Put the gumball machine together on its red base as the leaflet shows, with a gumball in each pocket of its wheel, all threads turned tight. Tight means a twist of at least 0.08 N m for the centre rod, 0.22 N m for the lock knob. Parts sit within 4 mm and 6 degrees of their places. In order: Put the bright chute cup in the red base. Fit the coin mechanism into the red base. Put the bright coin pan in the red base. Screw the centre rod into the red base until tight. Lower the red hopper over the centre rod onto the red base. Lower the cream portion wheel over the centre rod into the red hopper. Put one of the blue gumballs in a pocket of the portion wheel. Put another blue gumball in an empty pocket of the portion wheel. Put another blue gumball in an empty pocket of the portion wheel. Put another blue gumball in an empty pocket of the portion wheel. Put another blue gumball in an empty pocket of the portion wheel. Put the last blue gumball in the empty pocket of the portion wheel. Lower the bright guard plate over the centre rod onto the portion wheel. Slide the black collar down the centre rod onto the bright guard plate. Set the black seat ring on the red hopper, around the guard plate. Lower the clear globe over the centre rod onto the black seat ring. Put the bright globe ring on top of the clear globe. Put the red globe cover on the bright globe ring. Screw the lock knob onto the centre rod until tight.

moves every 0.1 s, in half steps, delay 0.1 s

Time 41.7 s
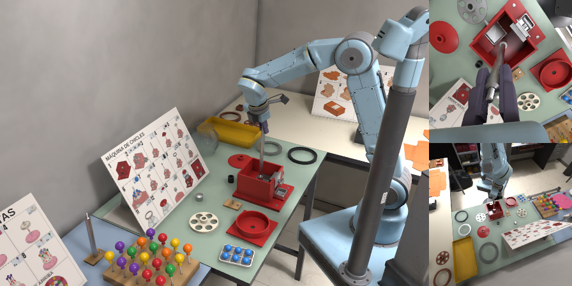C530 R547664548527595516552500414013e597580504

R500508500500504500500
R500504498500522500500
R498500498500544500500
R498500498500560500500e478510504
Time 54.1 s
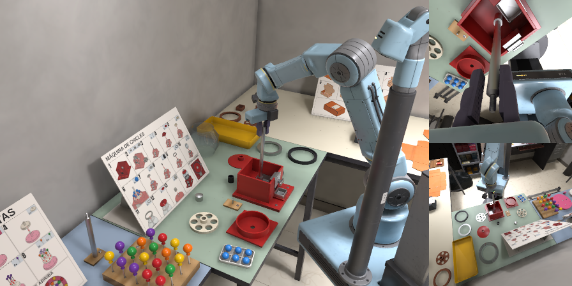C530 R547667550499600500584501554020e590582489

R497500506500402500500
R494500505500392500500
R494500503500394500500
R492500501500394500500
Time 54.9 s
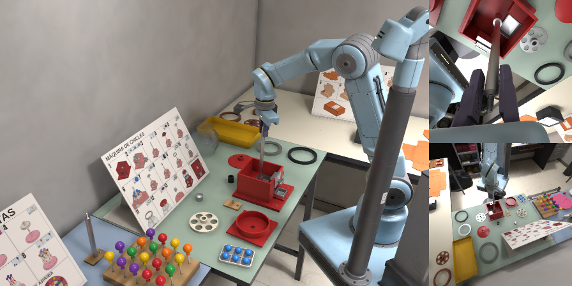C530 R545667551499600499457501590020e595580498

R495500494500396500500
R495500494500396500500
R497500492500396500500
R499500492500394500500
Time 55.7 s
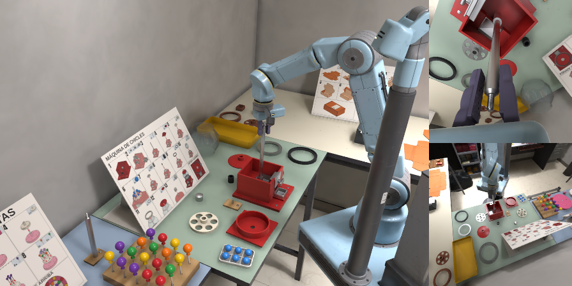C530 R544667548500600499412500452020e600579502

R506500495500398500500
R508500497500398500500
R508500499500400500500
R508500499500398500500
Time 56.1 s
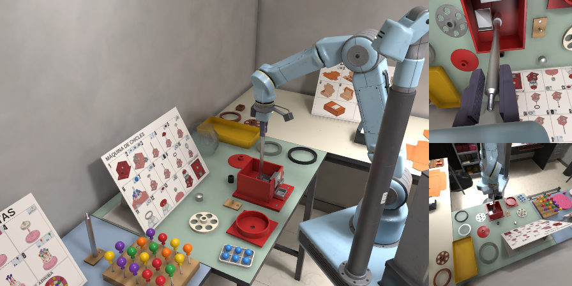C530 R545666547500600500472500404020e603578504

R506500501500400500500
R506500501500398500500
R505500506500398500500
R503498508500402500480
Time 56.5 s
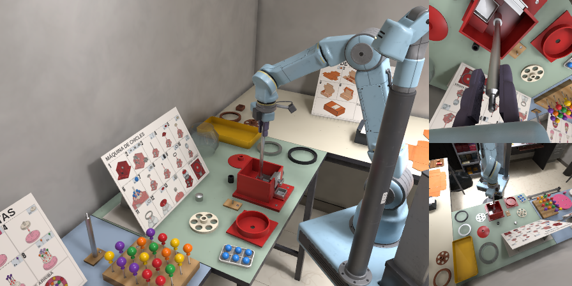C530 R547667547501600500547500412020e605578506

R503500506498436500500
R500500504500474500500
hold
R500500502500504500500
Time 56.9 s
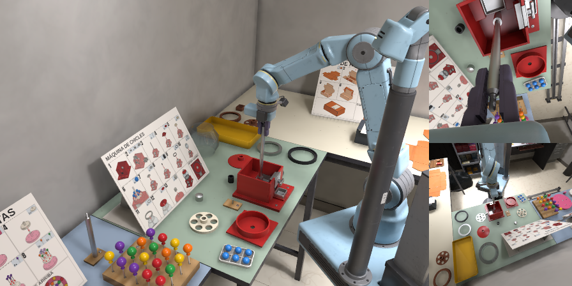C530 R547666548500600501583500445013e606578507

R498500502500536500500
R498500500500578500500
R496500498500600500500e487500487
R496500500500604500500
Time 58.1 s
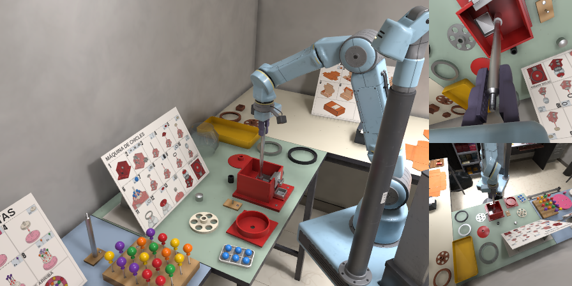C530 R544666548500600499424499435013e601579503

R498500504500606498500
R500500504500606500500
R500500504500606500500
R500500504500608500500e484504483
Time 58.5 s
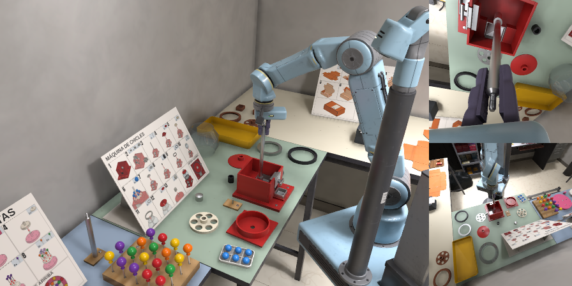C530 R544667549499600499400499509013e599579502

R502500504500604500500
R502500504500606500500
R502500502500606500500
R504500502500606500500
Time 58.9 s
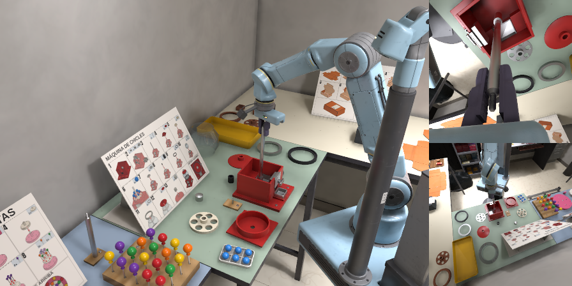C530 R545667550499600499439500579013e596580498

R504500502500606500500
R504500500500606500500
R502500500500604500500
R502500498500608500500
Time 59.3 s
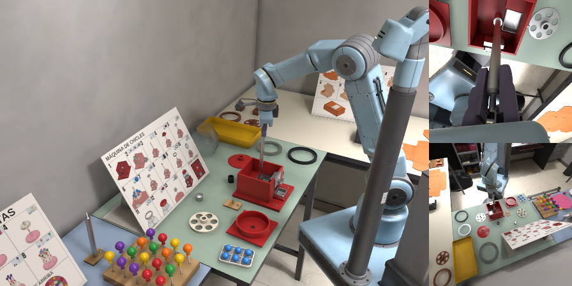C530 R546667550499600500515500599013e594580495

R502500498500610500500
R502500498500592500500
R500500500500550500500
hold
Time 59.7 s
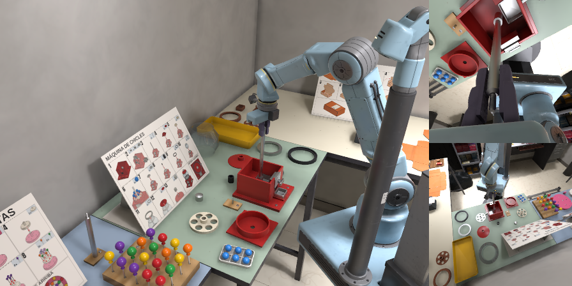C530 R547667549499600500580501560013e591581490

hold
R498500502500500500510
R498500502500500500507
hold
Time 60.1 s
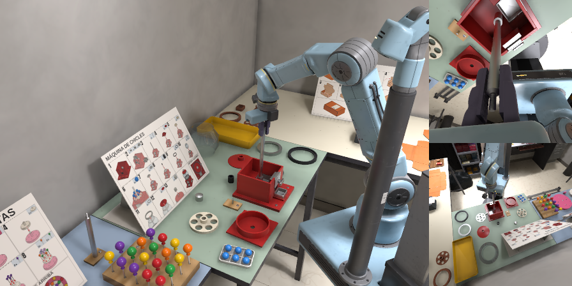C530 R547667549499600500584501554014e591581490

hold
R498500500500496500500
R498500502500464500500
R497500506500422500500
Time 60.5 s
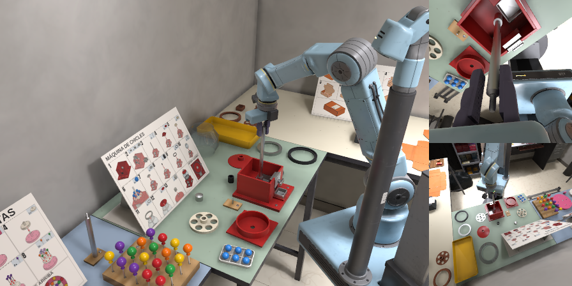C530 R547667550499600500584501555020e590581490

R497500506500400500500
R494500505500398500500
R492500503498396500500
R492500501498398500500
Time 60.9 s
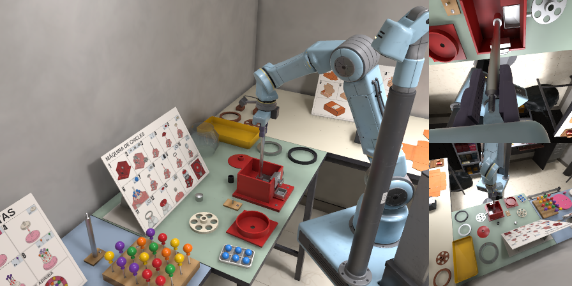C530 R546667551499600500530500595020e594580495

R494500499500398500500
R494500499500396500500
R494500497500398500500e503500510
R493500495500398500500
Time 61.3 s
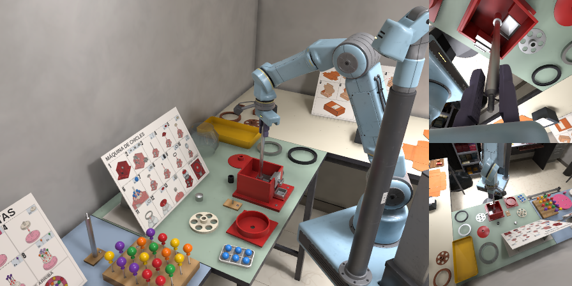C530 R545667551499600499453500588020e596580499

R495500492500396500500
R498500496500396500500
R499500494500396500500
R499500492500398500500
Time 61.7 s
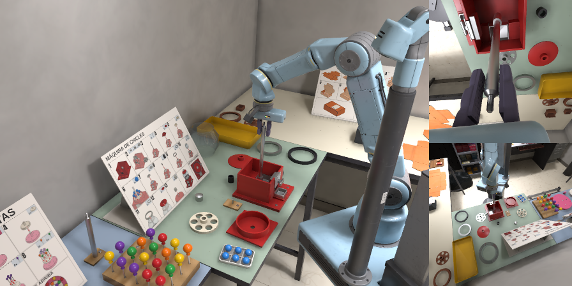C530 R544667549499600499404500529020e598580501

R501500492500398500500
R501500494500398500500
R503500494500398500500
R505500493500398500500
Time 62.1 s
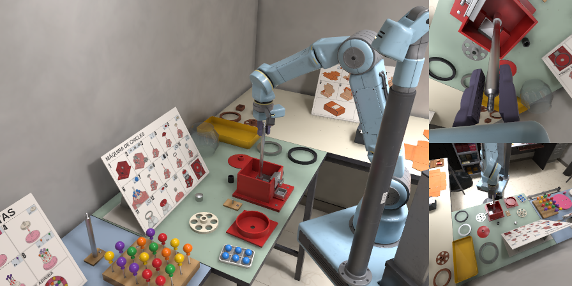C530 R544667548500600499412499452020e600579503

R508500495500396500500
R508500497500396500500
R506500499500398500500
R506500499500398500500
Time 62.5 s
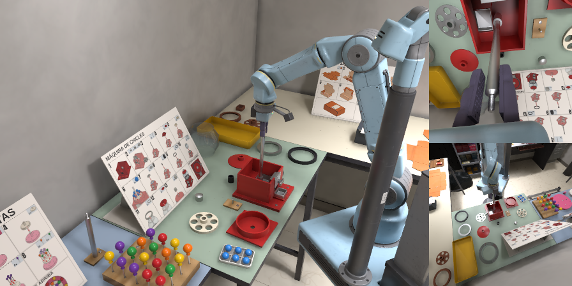C530 R545667547500600500472500404020e603578505

R508500501500400500500e508498501
R508500501500400500500e508498499
R504498504500402500500
R503500508500404500480
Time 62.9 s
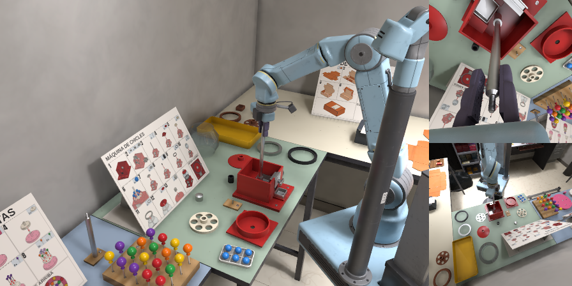C530 R547667547501600500548500412020e605578506

R501500506500428500500
R500500504500468500500
hold
hold
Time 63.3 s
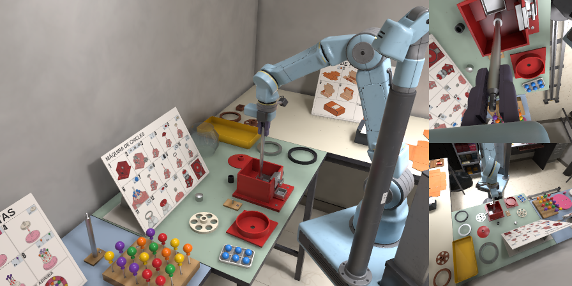C530 R547667548501600501585500447013e606578507

R498500500500530500500
R498500498500570500500
R496500498500596500500
R494500499500604500500
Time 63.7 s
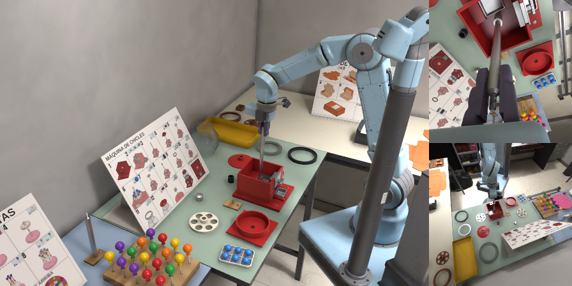C530 R547667547501600501570500428013e606578506

R494500499500604500500
R494500501500600500500
R494500501500600500500
R494500503500602500500
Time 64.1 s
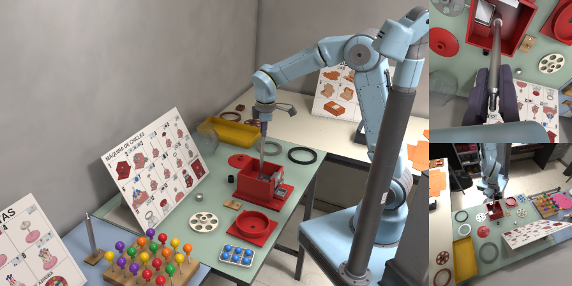C530 R546667547501600500498500400013e604578505

R494500503500602500500
R496500504502604500500
R496500504502606500500
R497500506500606500500
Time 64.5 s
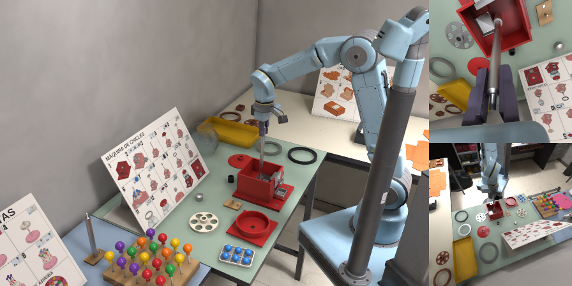C530 R545667548500600499428500430013e601579504

R499500506500606500500e485504485
R499500506502606500500
R501500506502608500500
R501500506500606500500
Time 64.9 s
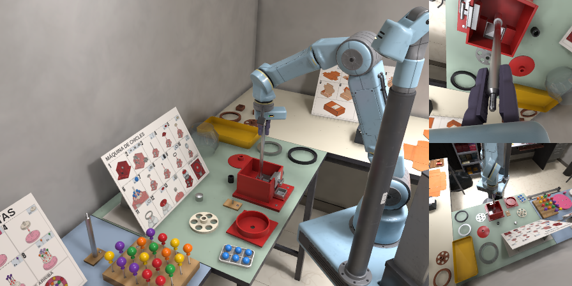C530 R544667549500600499400500505013e598580501

R502500504500604498500
R502500504500606500500
R504500504500606500500
R504500502500606498500
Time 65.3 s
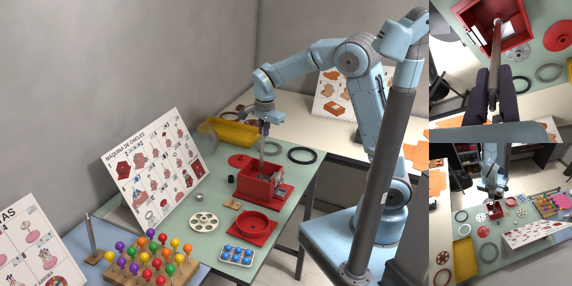C530 R545667550499600499435500576013e596580499

R504500502500608498500
R504500500500606498500
R504500500500606498500
R504500498500606498500
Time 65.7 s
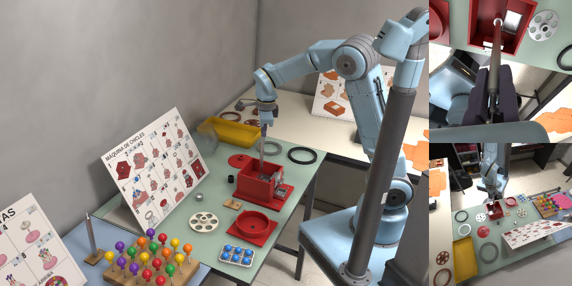C530 R546667550499600500511501599013e594580495

R504500498500608498500e478506474
R502500498500598500500
R500500498500560500500
R500500500500520500500
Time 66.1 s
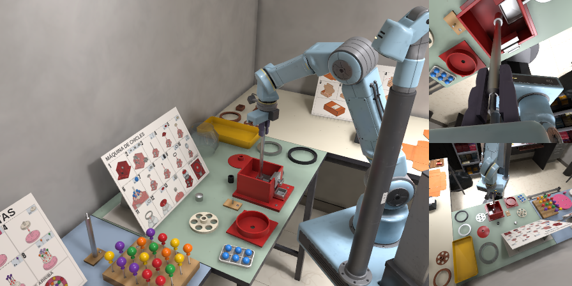C530 R547667550499600500579501562013e591581490

hold
hold
R498500502500500500510
R498500502500500500507
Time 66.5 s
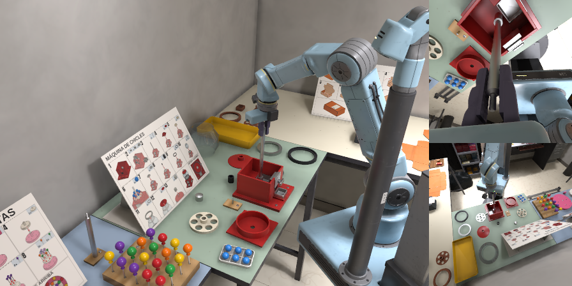C530 R547667550499600500584501554013e590581490

hold
hold
R500500500500488500500
R498500502500450500500
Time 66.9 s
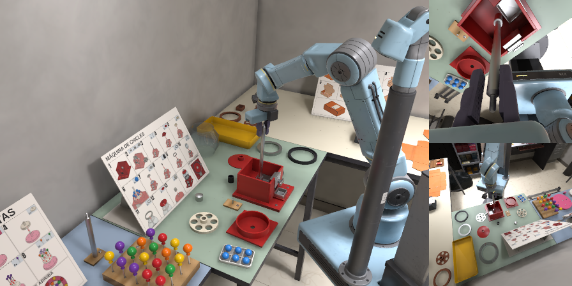C530 R547667550499600500584501554020e590581490

R499500506500414500500
R497500506500398500500
R494500505500396500500
R492500501500396500500
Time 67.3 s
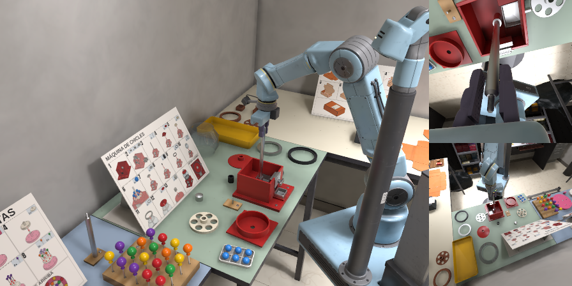C530 R547667551499600500543500590020e593580494

R492500499500398500500
R492500499500396498500
R494500499498394498500
R494500497498396500500
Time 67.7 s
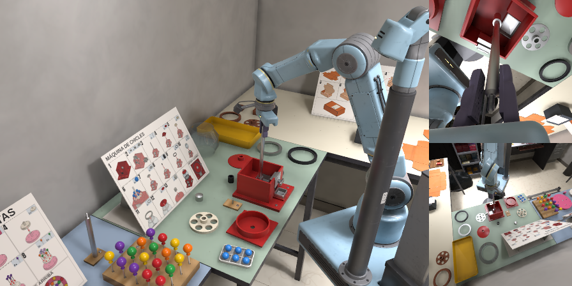C530 R545667551499600500465500594020e595580498

R495500494500396500500
R495500492500396500500
R495500492500396500500
R499500494500396500500
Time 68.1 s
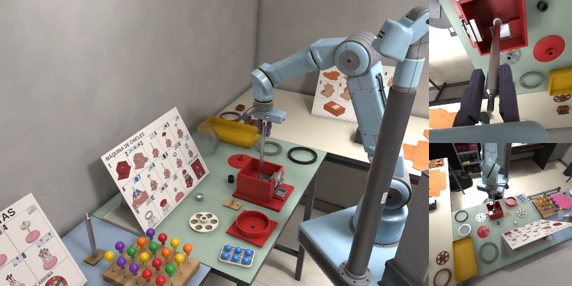C530 R544667549500600499408500540020e598580501

R501500492500396500500
R501500492500396500500
R503500494500396500500e506498501
R505500493500396500500
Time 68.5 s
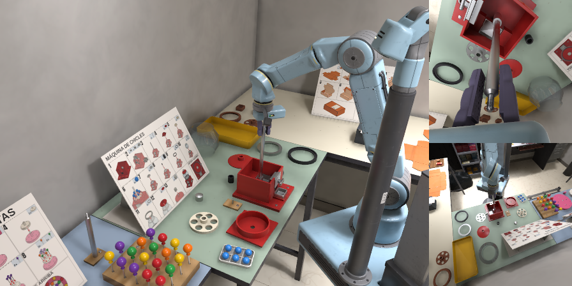C530 R544667548500600499407500462020e600579503

R505500493500396500500
R506500497500396500500
R506500499500396500500
R508500499500398500500
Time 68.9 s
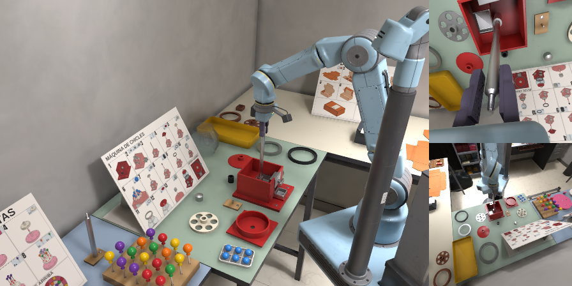C530 R545667547500600500463500407020e602578504

R508500499500402500500
R506500501500402500500
R506500503500400500500
R505500506500400500500
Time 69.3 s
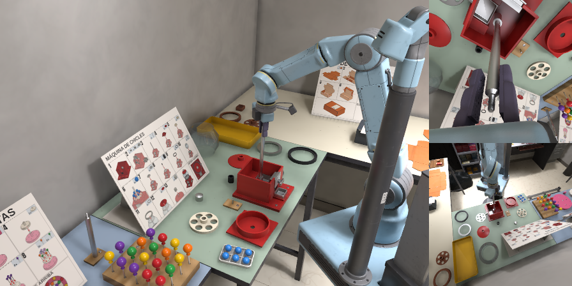C530 R546667547501600500537500407020e605578506

R503500506498404500480
R500500504498434500500
hold
hold
